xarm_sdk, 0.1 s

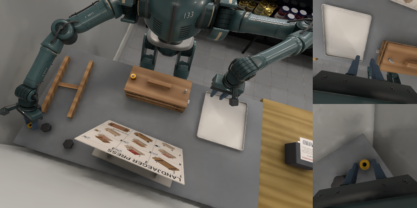R 656 -579 22, 50 -24 -83, -42 -91 0, 41. L 387 258 201, 0 0 -100, -12 -99 0, 30. Base. Camera 729 18 835, -36 -2 -93, -20 98 6
right.set_servo_cartesian([656.0, -579.4, 21.9, -180.0, -33.9, -25.2])
right.set_gripper_position(315)
left.set_servo_cartesian([387.5, 258.0, 201.1, 179.8, 0.0, -7.1])
left.set_gripper_position(235)
base.move(0.0, 0.0, 0.0)

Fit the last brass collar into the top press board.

right.set_servo_cartesian([658.0, -580.4, 18.9, -180.1, -34.0, -25.2])
left.set_servo_cartesian([387.3, 258.1, 201.1, 179.8, 0.1, -7.1])
